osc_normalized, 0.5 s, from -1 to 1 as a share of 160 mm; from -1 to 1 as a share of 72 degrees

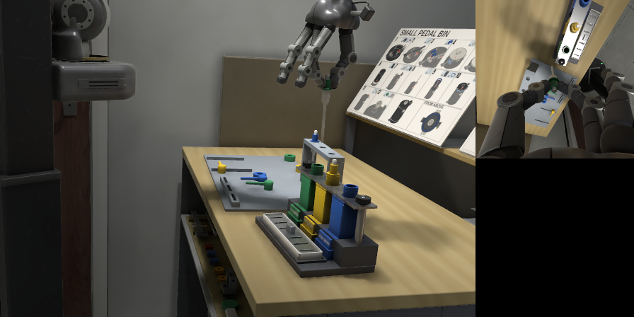R 429 -427 1150, -2 1 -100, -99 16 3, 10, tips 0 -19 175, 30 95 176, 0 14 178, -30 97 176. Base. Camera -450 -1146 1234, 64 73 -24, 76 -65 6

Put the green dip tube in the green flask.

[-0.305, -0.230, -0.145, -0.002, 0.002, -0.010, 1.00, 0.000, 0.000, 0.000, 0.000, 0.000, 0.000, 0.000, 0.000, 0.000, 0.000, 0.000, 0.000, 0.000, 0.000, 0.000]
